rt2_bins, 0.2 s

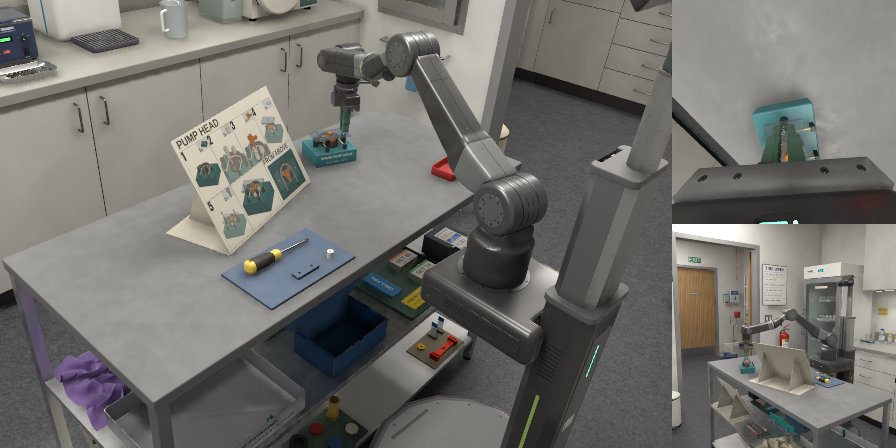R 759 -183 96, 0 0 -100, -92 39 0, 8. Base. Camera -496 1096 901, 59 -60 -54, -68 -73 6

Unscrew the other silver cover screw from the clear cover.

0 128 128 128 128 128 218 255 128 128 128
